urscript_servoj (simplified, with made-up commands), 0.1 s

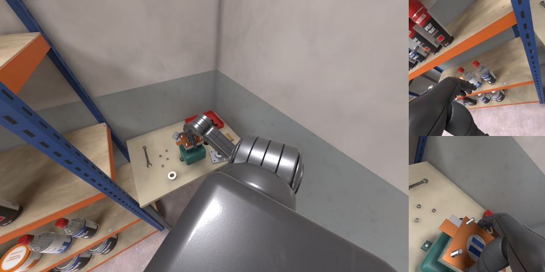R joints -9 27 21 123 14 -84 23, 355 -447 159, 2 -6 -100, 87 -49 5, 90, tips 15 -7 125, 23 98 125, 6 98 126, -10 43 56, -22 42 51. L joints -11 6 -3 136 5 -87 3, 329 198 142, 0 0 -100, -100 8 0, 96, tips 15 12 123, 21 -106 124, 4 -106 125, -13 -107 122, -28 -104 102. Torso joints 385. Base. Head -58 47. Camera 31 -69 716, 36 -57 -74, -85 -53 0
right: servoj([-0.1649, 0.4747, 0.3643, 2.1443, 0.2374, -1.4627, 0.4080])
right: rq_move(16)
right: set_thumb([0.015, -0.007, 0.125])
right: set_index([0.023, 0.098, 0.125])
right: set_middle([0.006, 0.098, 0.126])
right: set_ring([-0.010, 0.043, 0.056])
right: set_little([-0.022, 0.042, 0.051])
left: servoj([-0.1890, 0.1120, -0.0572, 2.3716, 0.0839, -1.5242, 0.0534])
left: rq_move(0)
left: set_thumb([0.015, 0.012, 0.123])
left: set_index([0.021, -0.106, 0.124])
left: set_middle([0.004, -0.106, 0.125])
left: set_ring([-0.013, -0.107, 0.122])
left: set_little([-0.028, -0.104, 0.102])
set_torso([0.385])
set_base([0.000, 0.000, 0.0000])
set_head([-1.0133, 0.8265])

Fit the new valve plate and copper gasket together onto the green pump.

right: servoj([-0.1653, 0.4730, 0.3632, 2.1439, 0.2346, -1.4634, 0.4095])
right: rq_move(56)
right: set_thumb([0.015, 0.008, 0.127])
right: set_index([0.023, 0.088, 0.126])
right: set_middle([0.006, 0.090, 0.126])
right: set_ring([-0.011, 0.043, 0.056])
set_base([0.000, 0.000, 0.0003])
set_head([-1.0117, 0.8264])
